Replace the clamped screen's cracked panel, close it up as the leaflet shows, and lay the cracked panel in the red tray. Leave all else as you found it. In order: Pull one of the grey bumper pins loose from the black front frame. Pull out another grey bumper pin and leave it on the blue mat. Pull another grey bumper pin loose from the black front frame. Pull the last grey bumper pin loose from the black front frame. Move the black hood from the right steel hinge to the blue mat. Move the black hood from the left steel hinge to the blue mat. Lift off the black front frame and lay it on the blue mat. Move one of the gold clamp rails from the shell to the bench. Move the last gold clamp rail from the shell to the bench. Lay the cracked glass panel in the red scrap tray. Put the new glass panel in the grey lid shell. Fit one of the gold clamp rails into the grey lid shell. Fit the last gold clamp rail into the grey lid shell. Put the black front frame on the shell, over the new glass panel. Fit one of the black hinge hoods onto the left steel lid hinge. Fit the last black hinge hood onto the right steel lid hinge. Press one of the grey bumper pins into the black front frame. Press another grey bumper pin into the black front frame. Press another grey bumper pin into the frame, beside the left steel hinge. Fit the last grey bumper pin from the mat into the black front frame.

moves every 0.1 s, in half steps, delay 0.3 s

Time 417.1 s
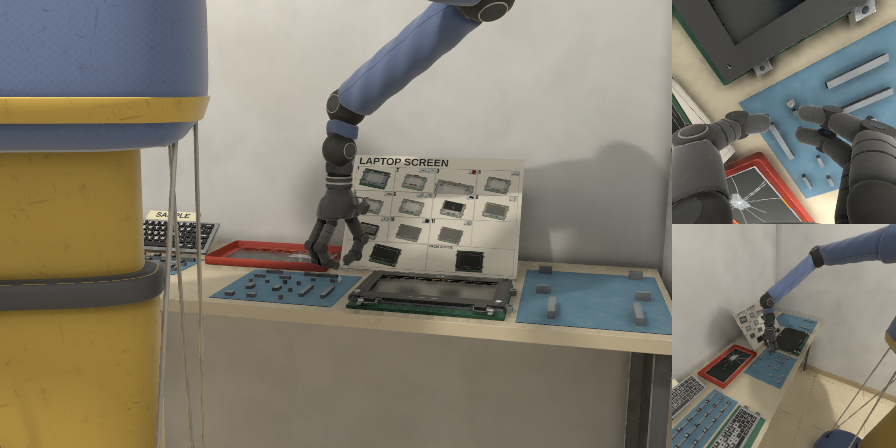C510 R502601687500600500428500431031t500473658i515525660m485526660e565454623

R494516496
R498514495
hold
hold
R497496499
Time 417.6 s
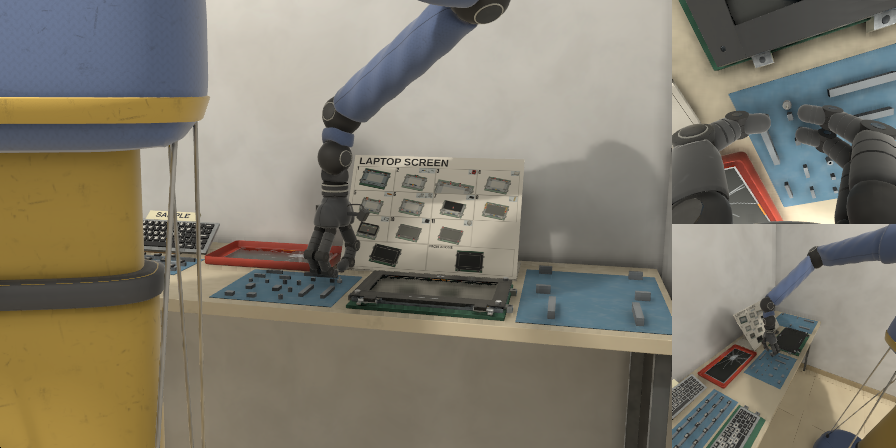C510 R501604686500600500439500420031t500473658i515525660m485526660e564455625

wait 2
R500502500
R502506499
R503506501
R503504503
R510494513
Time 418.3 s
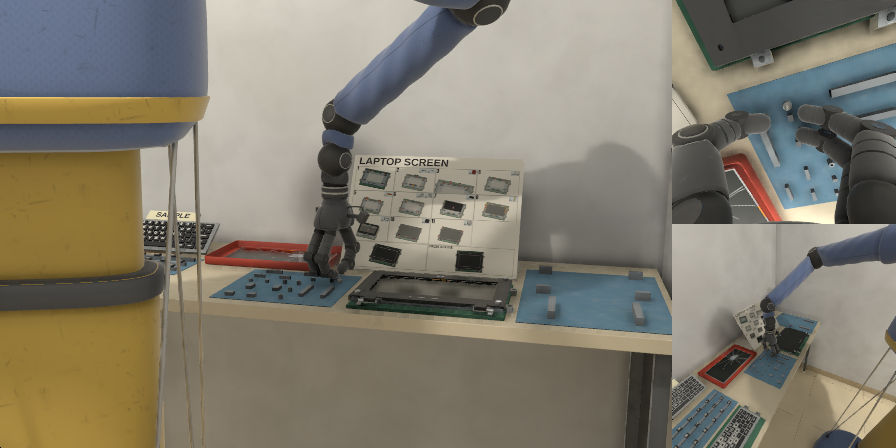C510 R501606687500600500439500421031t500473658i515525660m485526660e563455625

R516486521
R516486521
R513494516
R512498517
R511498515
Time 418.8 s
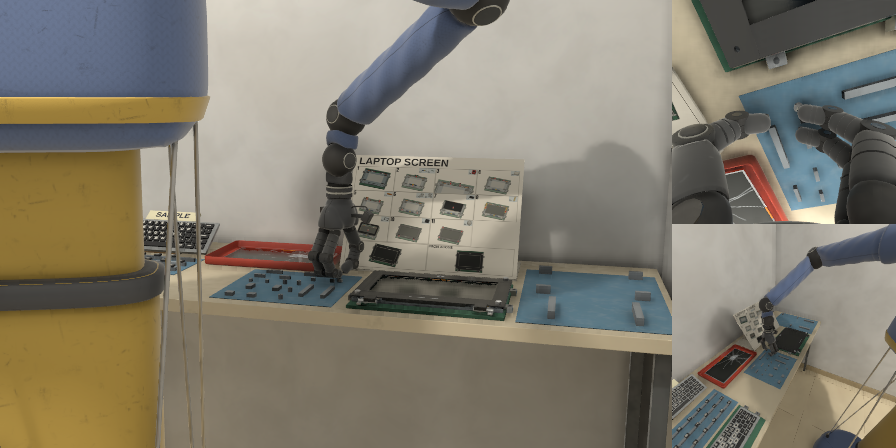C510 R503606690500600500439500421031t500473658i515525660m485526660e563455626

R506494508
R500488500t500500501i500501501
R492482492
R490480487
R491486489
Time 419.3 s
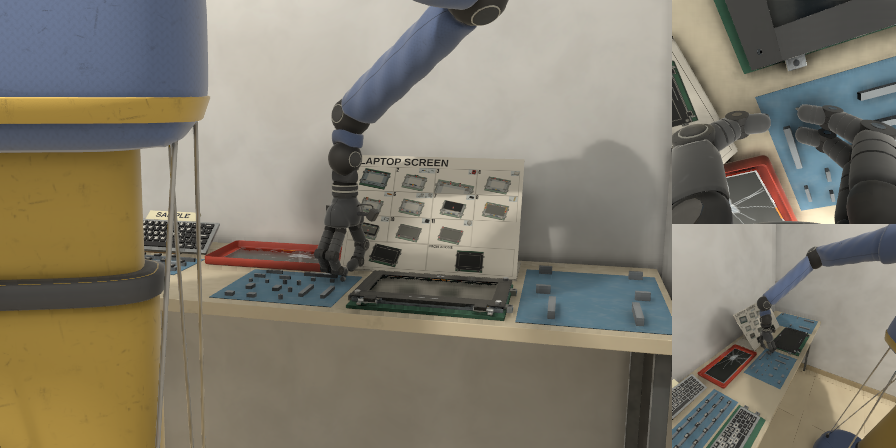C510 R506606694500600500439500421031t500473658i515525660m485526660e563455626

hold
hold
hold
R498496496500496500500t500505500i500495500m500495500
R498496495500492500500
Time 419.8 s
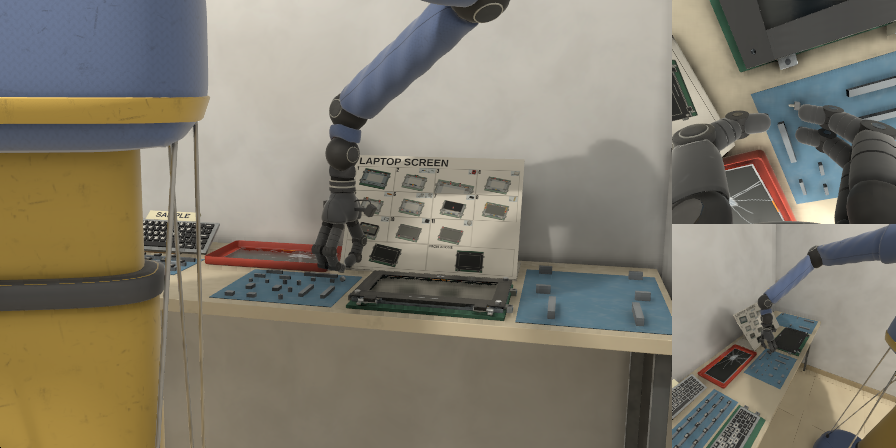C510 R505603692500600500439500421031t500472659i515526660m485526660e564454625

R498498495500484500500t500505500i500494500m500495500
R497498493500476500500t500503500m500497500
R496498491500470500500t500499499i500499499m500499500e496496506
R498498490500466500500t500500499i500499499m500499500e495492509
R498498490500464500500t500499500
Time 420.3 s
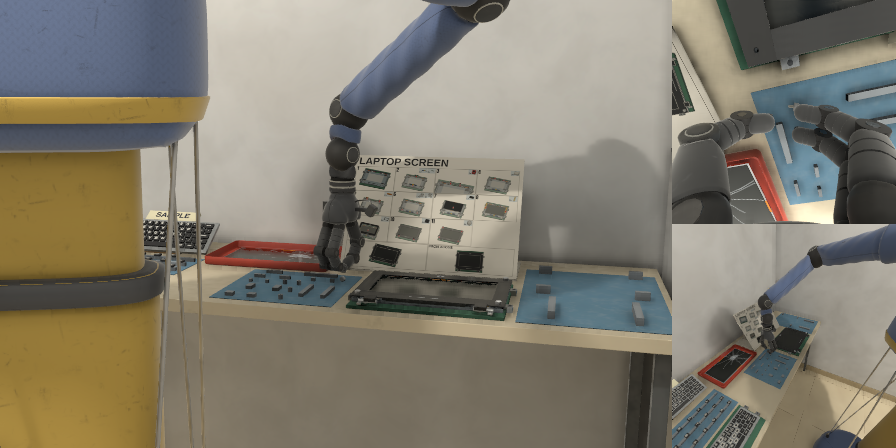C510 R505603691500600500446500416021t500478659i515520660m485521660e564454625

R496498491500462500500t500501500i500498500
R495498489500462500500m500499500
R495498489500462500500i500500501
R497498488500462500500t500501500
R497498488500462500500i500501500
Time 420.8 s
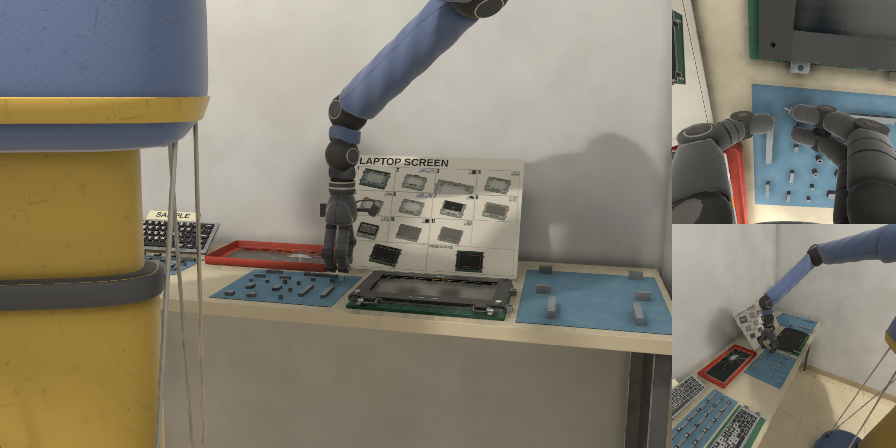C510 R504603690500600500475500403019t500478658i515518660m485519660e563452626

R495498489502464499500
R496498491502464499500t500501500
R497498493500464500500
R497498493500464500500e496496506
R497498493500468500500e493496509
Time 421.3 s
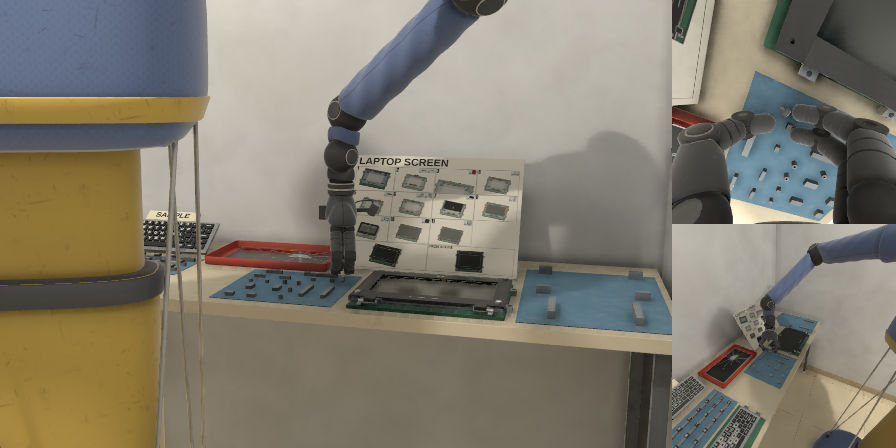C510 R504604687500600500509500400018t500479658i515519660m485519660e564451626

R498498495500474500500e496496506
R498504495
R498508495500496500500
R498506495
hold
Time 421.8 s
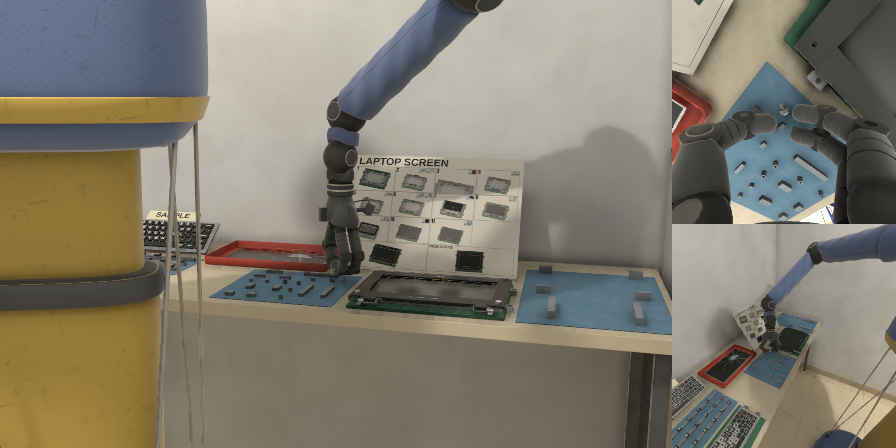C510 R503604686500600500536500407017t500479658i515519660m485519660e563449627

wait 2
R499500498
R499504498
R499508498
R497508499
R497504499
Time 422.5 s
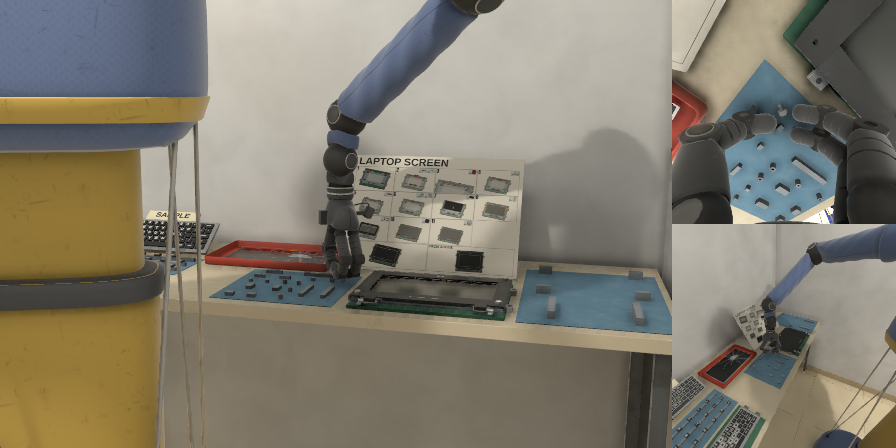C510 R503606685500600500537500407017t500479658i515519660m485519660e563450627

R499502498
R499502498
R499504498
hold
R500502496t500499501
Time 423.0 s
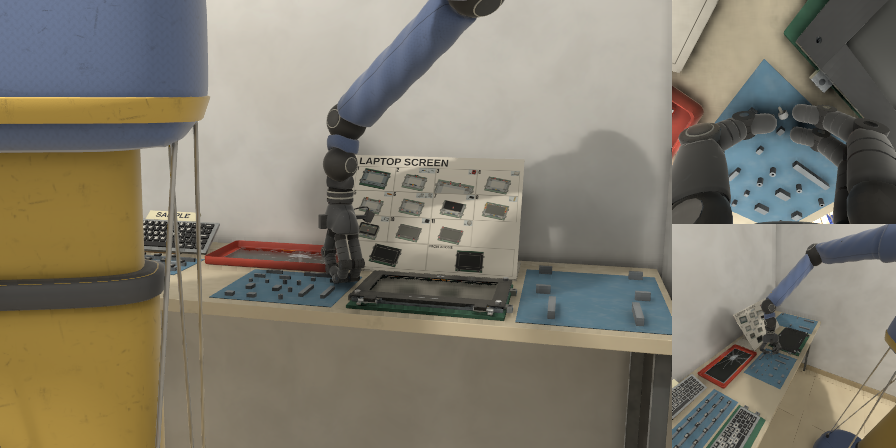C510 R503608686500600500537500407017t500480658i515519660m485519660e562451628

Rt500499502
hold
hold
R501498497t500501500i500499500m500499500
R503496497
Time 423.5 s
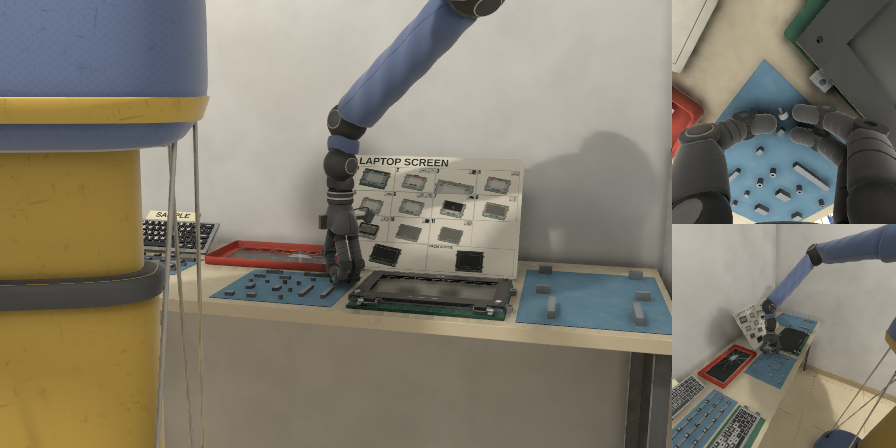C510 R503608686499600501537501407017t500480658i515519660m485519660e563451627

hold
Rt500501500i500499500m500499500
R497500499
R497502499t500501500
Ri500499500
hold
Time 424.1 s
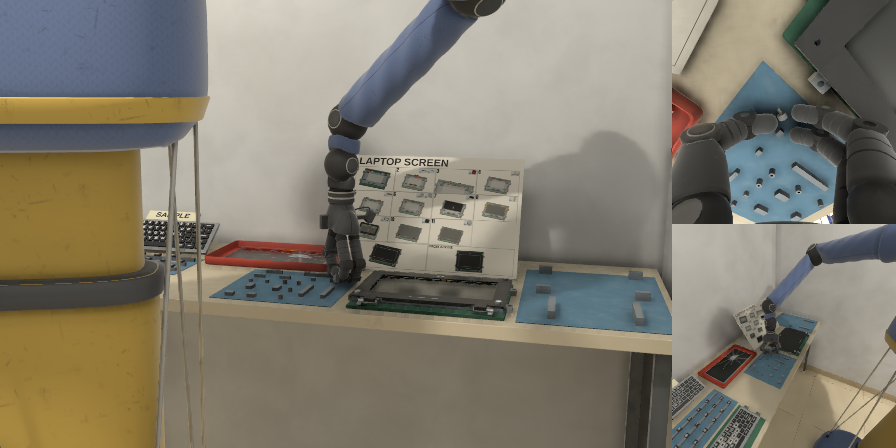C510 R504608685500600500537500407015t500481658i515518660m485518660e563451627

Rt500500501
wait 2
R498498496t500499502
R498496496
hold
R499500498
Rt500504500i500496500m500496500
Rt500505500i500495500
Ri500495500m500495500
Rt500505499i500495500m500495500
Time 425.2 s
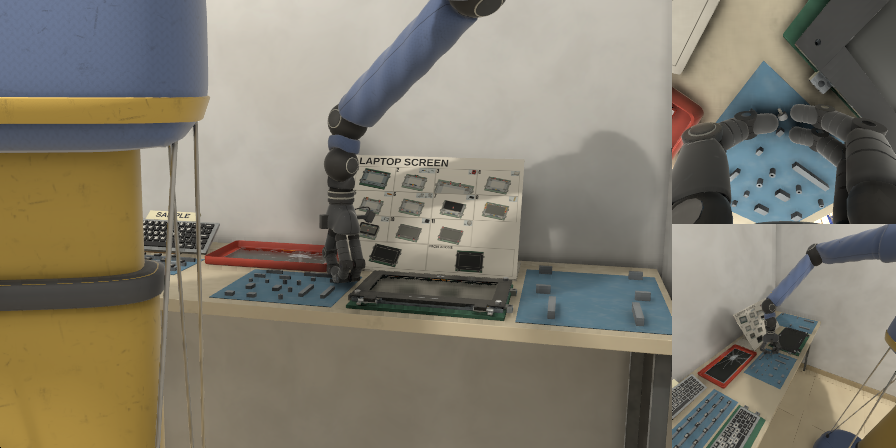C510 R504608686500600500537500407013t500482659i515517660m485517660e563451627

Ri500495500m500496500
R499500494t500500499i500499500m500501500
Rt500501498i500499498m500500499
Ri500499498
Rt500502499i500498499m500498500
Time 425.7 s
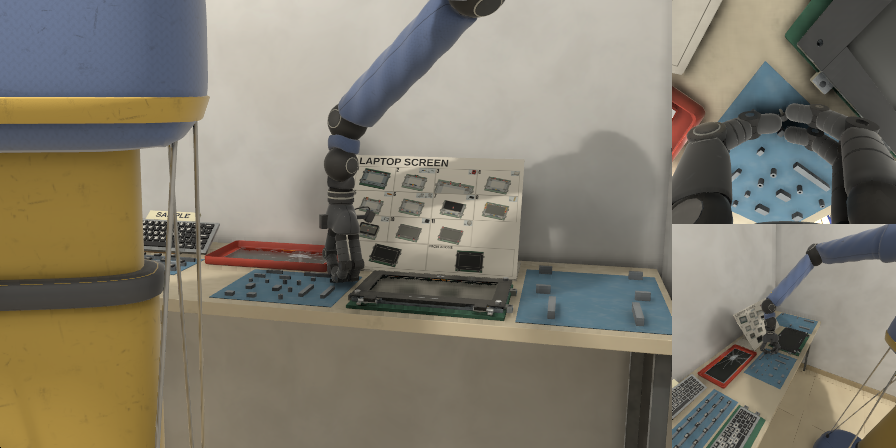C510 R504608686500600500537500407003t500486659i515511661m485511660e563451627

hold
hold
R498496496t500502500
R498494496
R499492498
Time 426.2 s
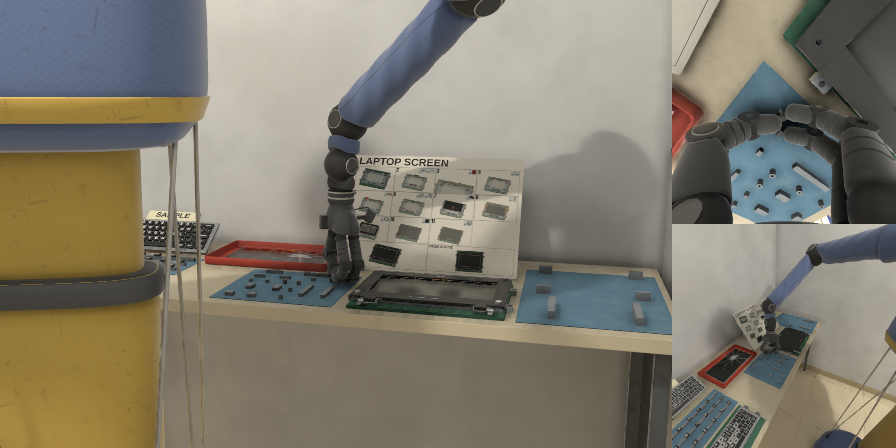C510 R504608686500600500537500407003t500485658i515511660m485511660e563451627

R499490498
R501486497
R502484495
R502480495
R502480495
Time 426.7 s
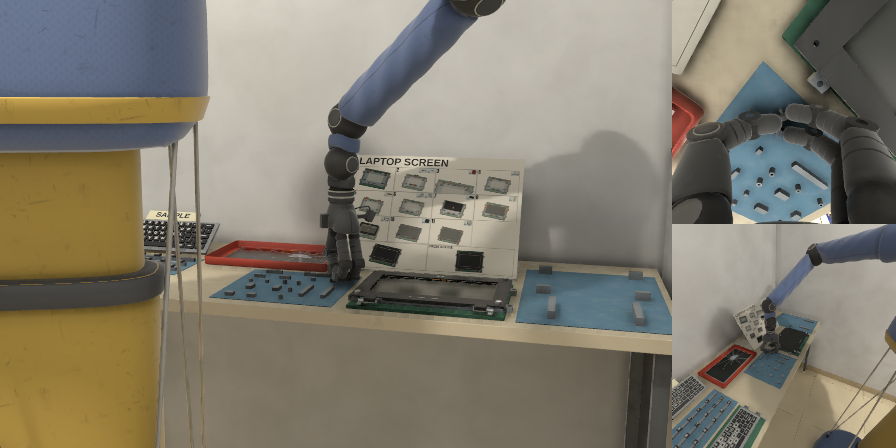C510 R504607685500600500537500407002t500486659i515511660m485510660e563451627

R502478495
R504480494
R502486495
hold
hold
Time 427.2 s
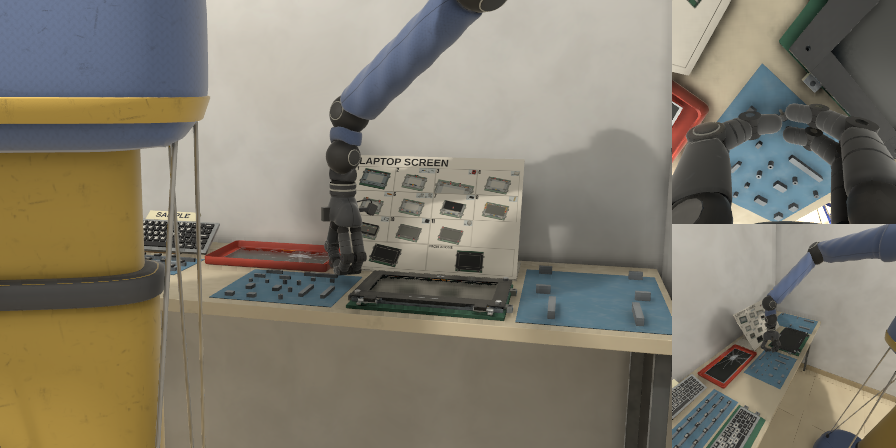C510 R505603685500600500537500407002t500486659i515511660m485510660e565449625

hold
R505494498500484500500
R514492496500468500500
R520490496502462499500e505486496
R522492495502462499500
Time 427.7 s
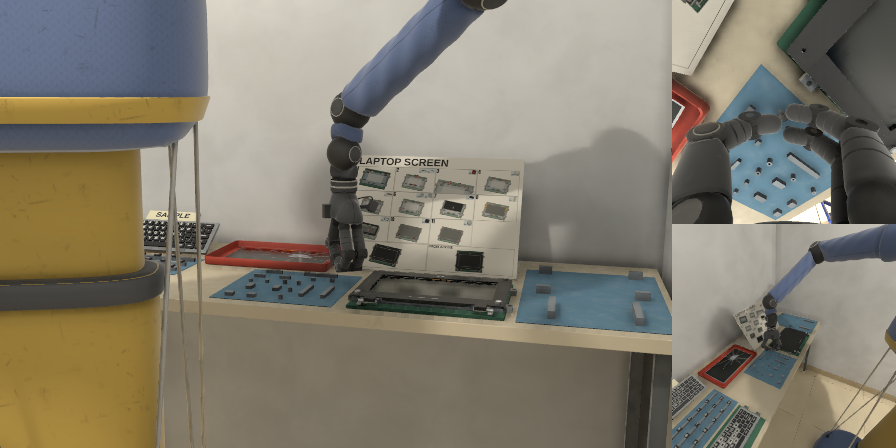C510 R505602684500600500538500407002t500486659i515511660m485510660e566448624

R524492496500460500500
R527494497500460500500
R528492499500462500500i500497498
R529494496499462498500i500496498
R529496496499462498500
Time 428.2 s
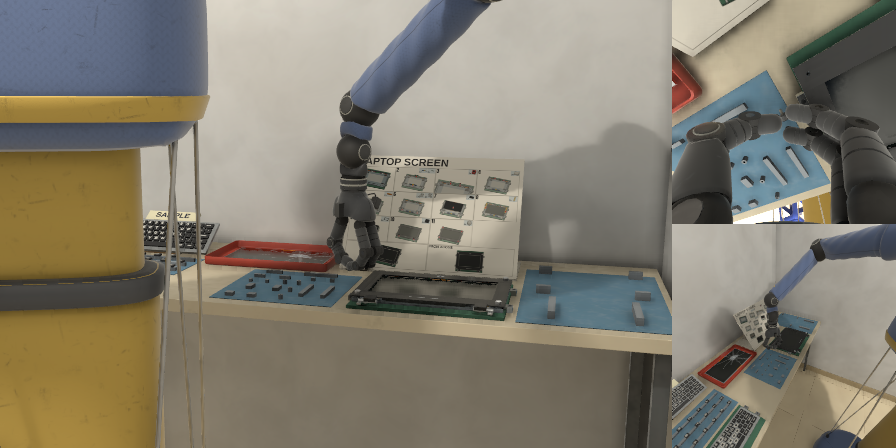C510 R511601684500600500564500423002t500486659i515511660m485510660e567445622

R529498496500462500500
R530496498502462499500
R530496498502462499500
R527498497500462500500e510510483
R524502496500462500500
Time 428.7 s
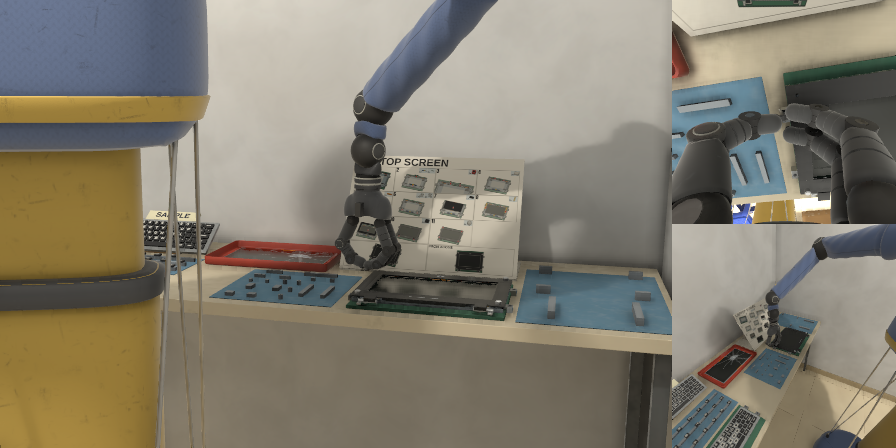C510 R518600683500600500587500451002t500486659i515511660m485510660e570443619

R520502496500462500500
R516500497500464500500
R510502498500478500500
R502504499
hold
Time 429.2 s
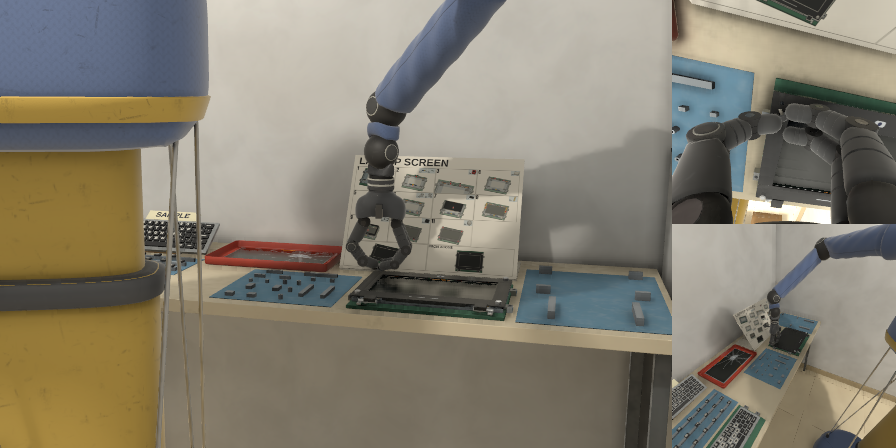C510 R526601683500600500599500487002t500486659i515511660m485510660e572443615

R497498499502500499500
hold
hold
R497498499
R496500500
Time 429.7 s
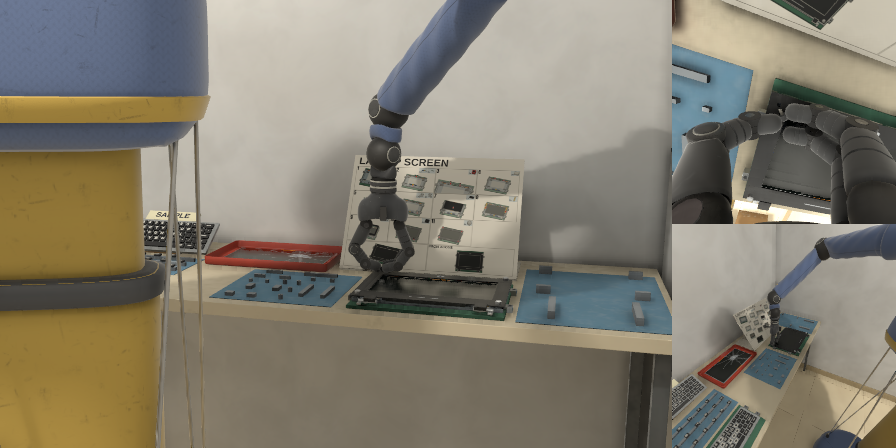C510 R527602683500600500600500493002t500486659i515511660m485510660e572443615

R496500500
R497500499
R499500498
R498500496
hold
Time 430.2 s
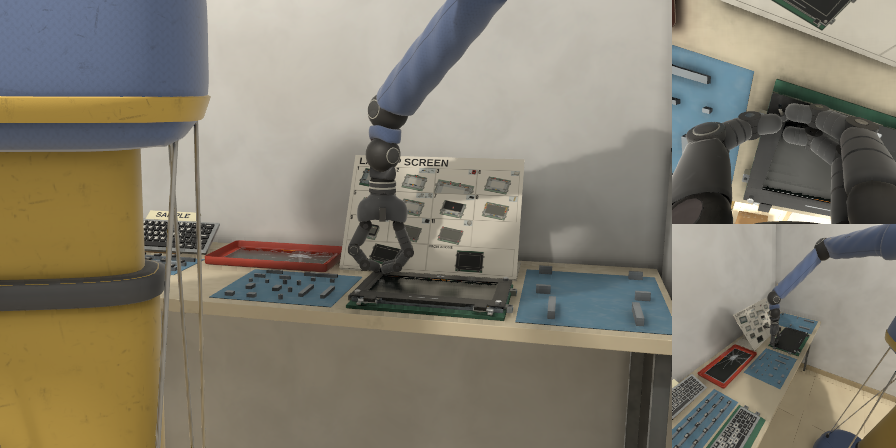C510 R527603684500600500600500493002t500486659i515511660m485510660e572444616

hold
hold
hold
R498496501
R498498501
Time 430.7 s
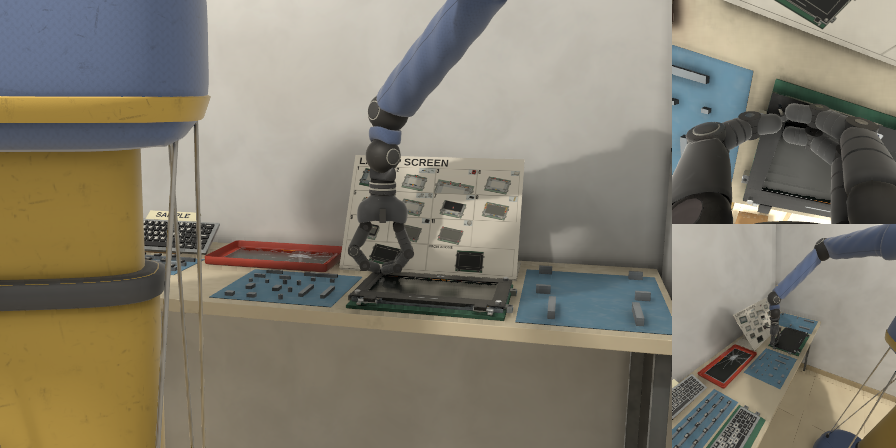C510 R527603683500600500600500493002t500486659i515511660m485510660e572444616

R497498499
hold
hold
hold
Rt500501500i500499499
Rt500501500i500499500
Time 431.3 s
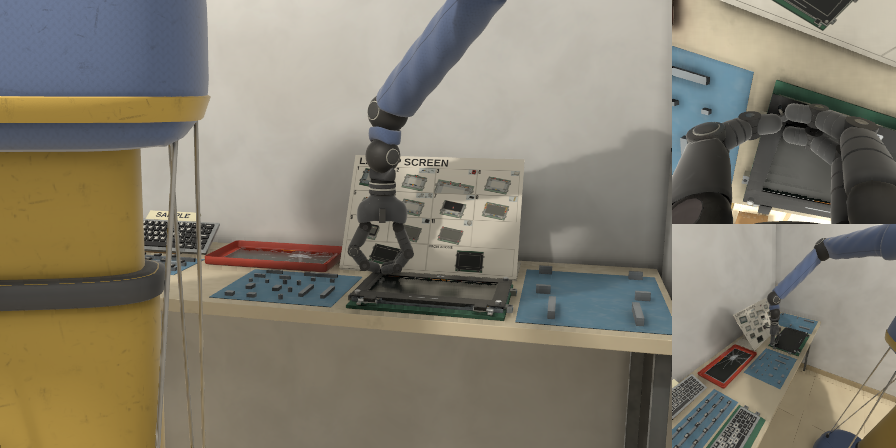C510 R527603684500600500600500493002t500486658i515511660m485510660e572444616

Rt500498500i500502500m500502500
Rt500497500i500503500m500503500
Rt500495500i500504500m500505500
Rt500495500i500506500m500506500
Rt500497500
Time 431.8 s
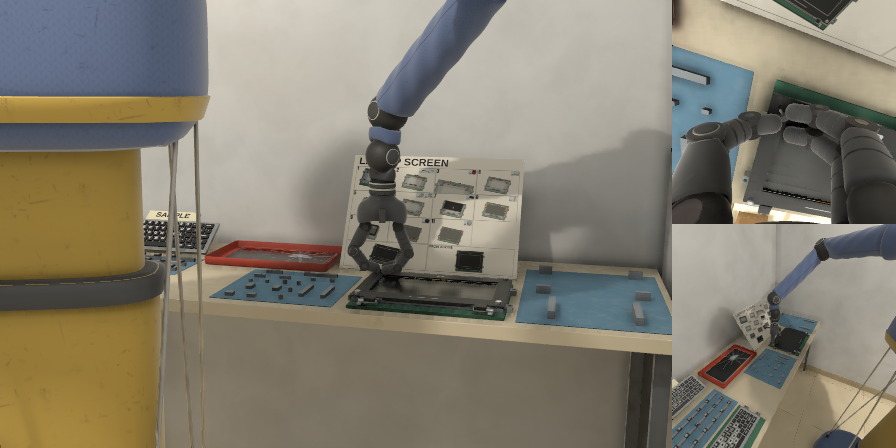C510 R526603684500600500600500493004t500485658i515512660m485511660e572444616

Rt500499500
Rm500502501
hold
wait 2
R499492498t500498500i500503500m500503500
R499486498499502498500t500496500i500504500m500504500
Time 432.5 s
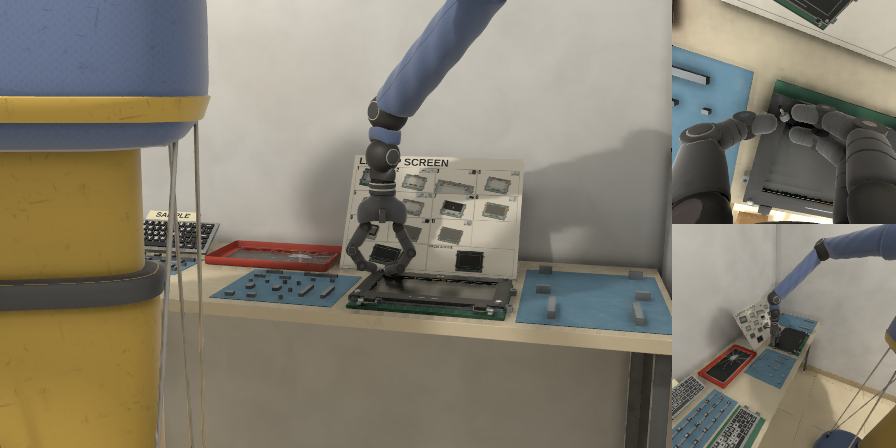C510 R526603684500600500600500493015t500480659i515518660m485518660e572444616

R497482499497516497500t500493500i500507500m500507500
R497480499495530493500
R498484501494538492500
R496490502494540492500
R496492502494540492500
R498492501496538491500e483506525
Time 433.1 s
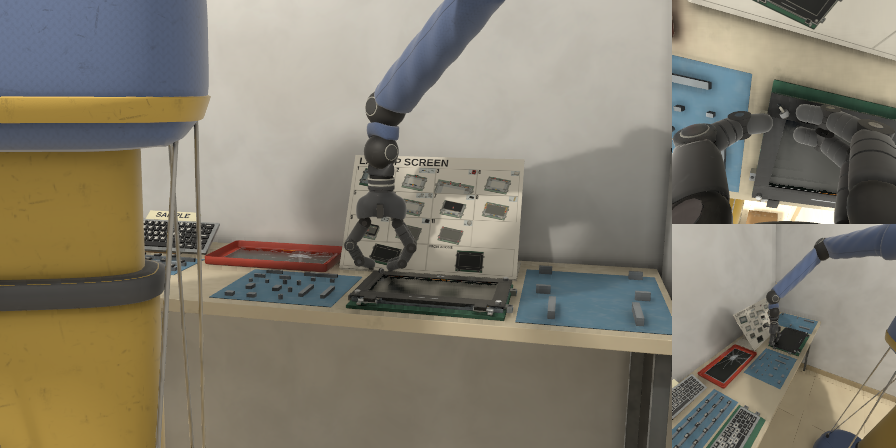C510 R527600684502600498598498483028t500474658i515524660m485524660e571443617

R500494500496538491500e483504525
R498496501494540492500
R498496501494540492500
R496498502494540492500
R497498503494538492500
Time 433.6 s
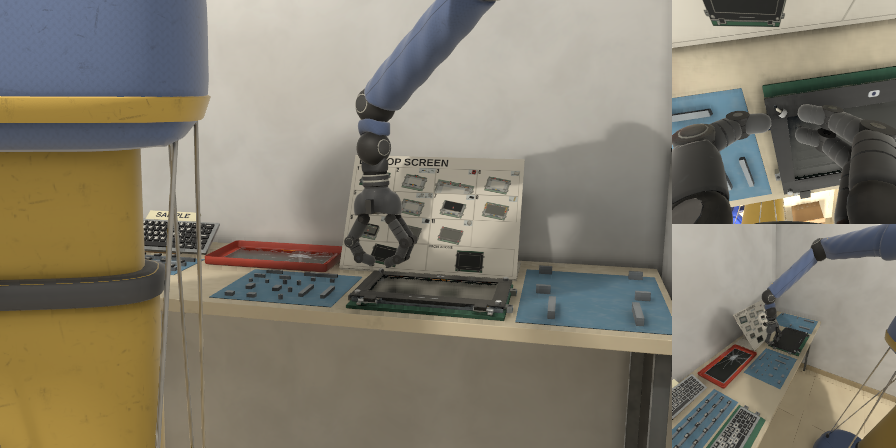C510 R527599685508599493586490450030t500473658i515525660m485525660e568444622

R499498503494538492500
R498500501494540492500
R498502501497536493500
R498500501498522495500
hold
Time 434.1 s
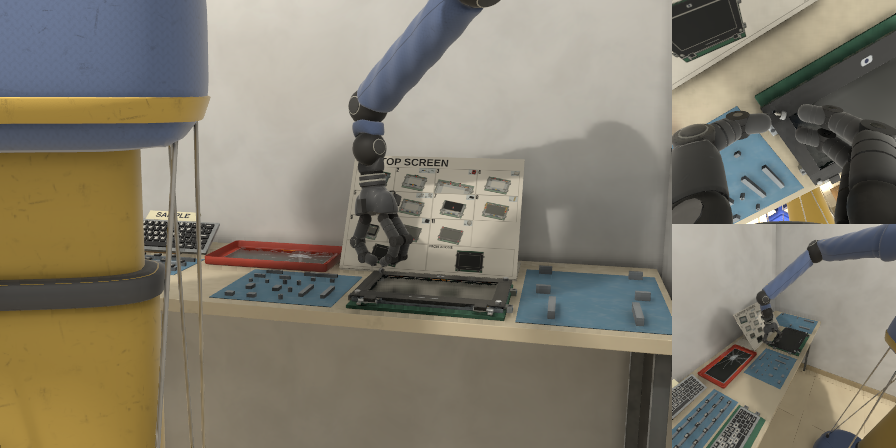C510 R527599685510598484561481423030t500473658i515525660m485525660e563447627

hold
R498496496500500500500
hold
R504496489
R507498482e506496493
R507498482
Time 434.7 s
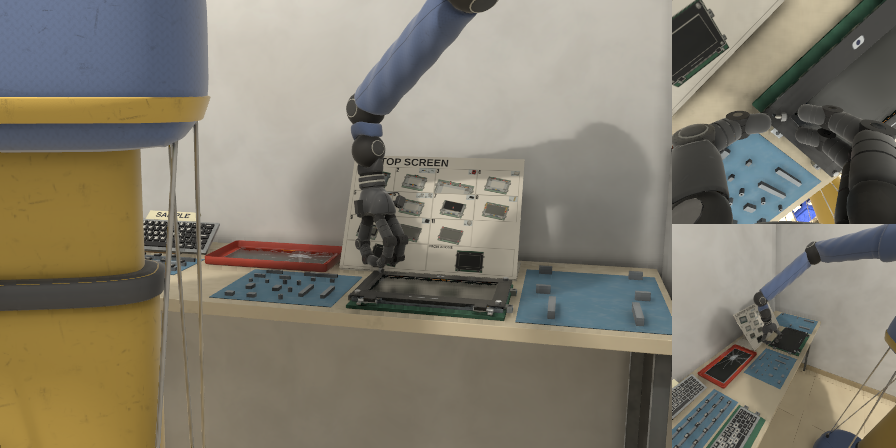C510 R527600686511597480547478414030t500473658i515525660m485525660e561449629

R503498488
hold
hold
R497498499
R497500499
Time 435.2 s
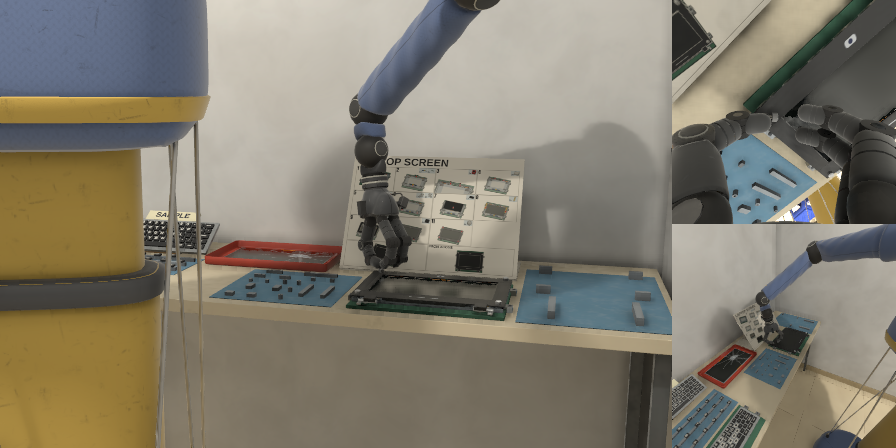C510 R528600683511597480546478414030t500473658i515525660m485525660e563448628

R496502502
R496500502
R496500502
R496500502
hold
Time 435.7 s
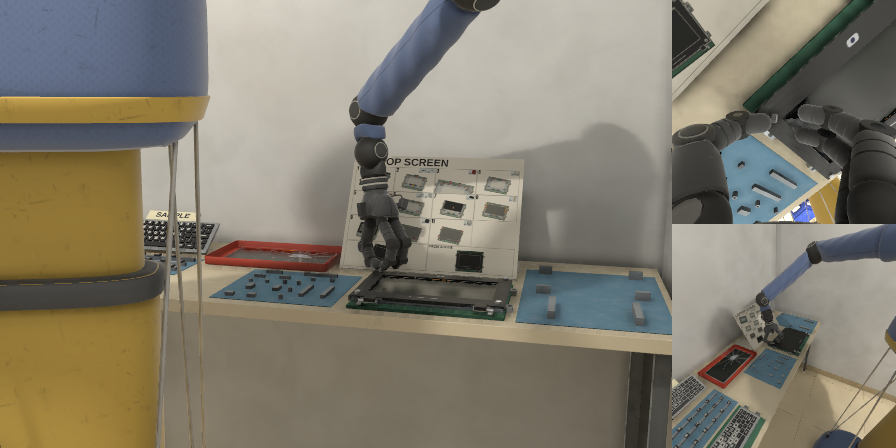C510 R528601683511597480546478414030t500473658i515525660m485525660e563448628

R497498499
hold
hold
hold
hold
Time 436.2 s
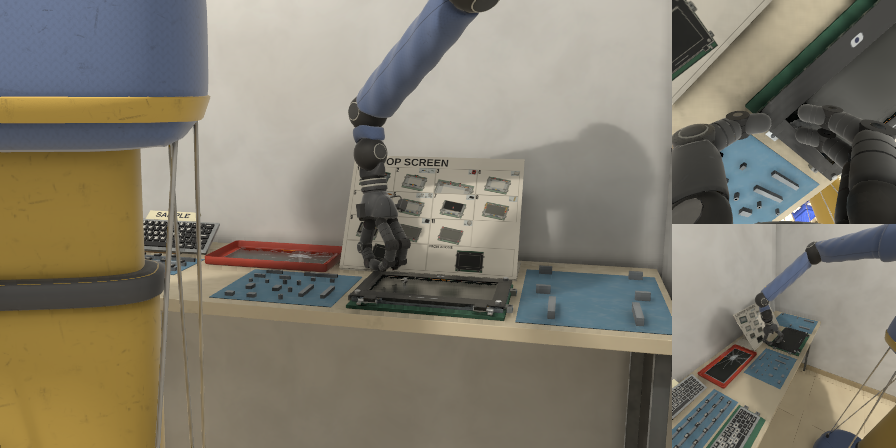C510 R528602684511597480546478414030t500473658i515525660m485525660e562449629

hold
hold
hold
hold
hold
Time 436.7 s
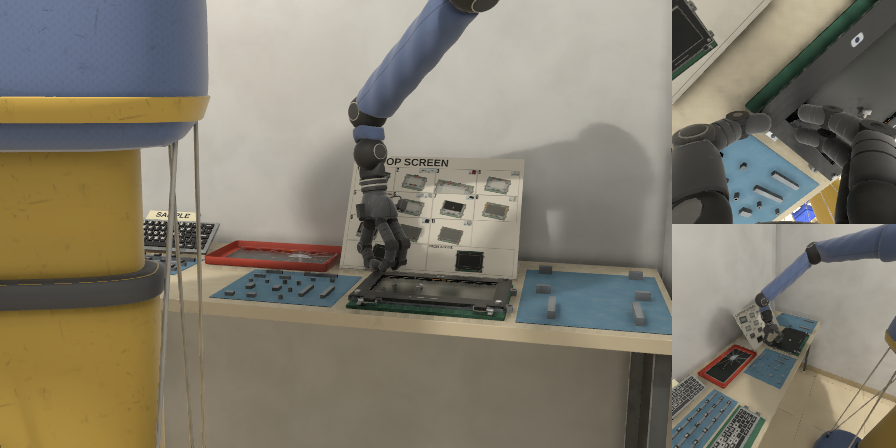C510 R528602684511597480546478414030t500473658i515525660m485525660e562449629

hold
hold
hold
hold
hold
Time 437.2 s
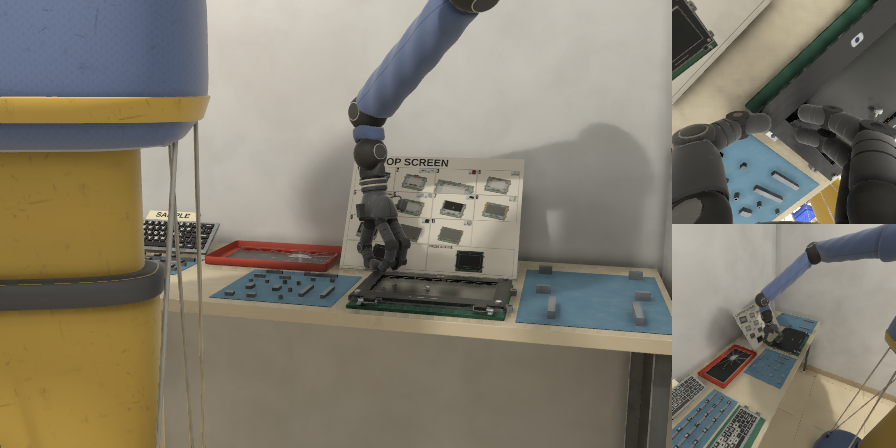C510 R528602684511597480546478414030t500473658i515525660m485525660e562449629

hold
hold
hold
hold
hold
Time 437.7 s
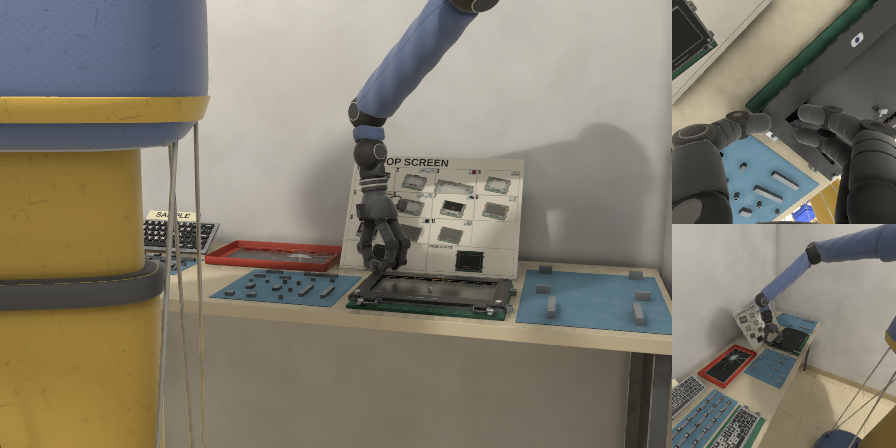C510 R528602684511597480546478414030t500473658i515525660m485525660e562449629

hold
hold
R498494496503500501500
R498488496511500504500
R502478495519500509500t500502500i500499499m500499499
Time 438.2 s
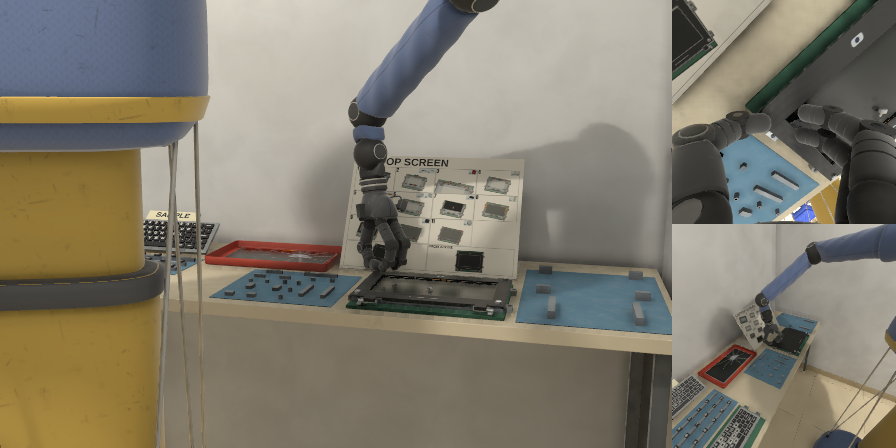C510 R528602684511597480546478414030t500473658i515525660m485525660e562449629

R505470487526500515500t500504499i500498499m500498499
R509468481529502516500t500505500i500496500m500496500
R507478482520516511500t500504500i500495500m500495500
R504488489509532505500i500495500
R499496494501538502500t500499500i500499500m500499500
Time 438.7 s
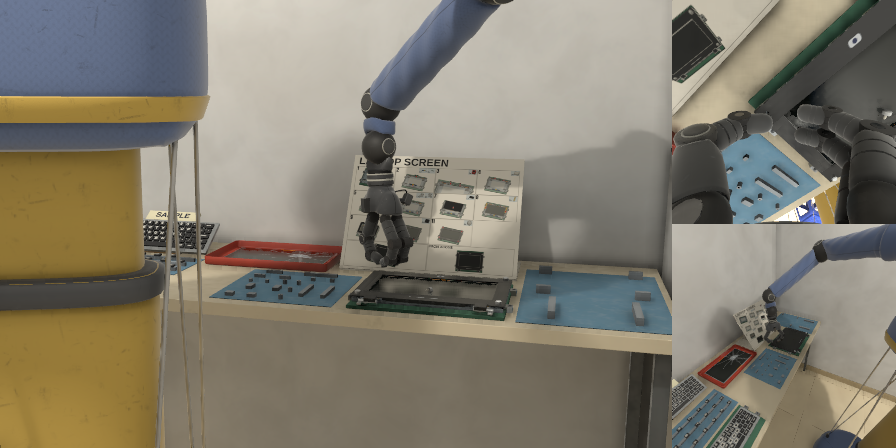C510 R528598683505600492547490413027t500475658i515525660m485525660e570446618

R503498492500540500500t500501500i500499500m500499500
R504496489500540500500t500499500i500499500
R507494486500540500500t500501499i500498499m500498499
R506494484500538500500t500501500i500499500m500499500e505498491
R504496485500538500500t500502500i500499500m500499500e505498491
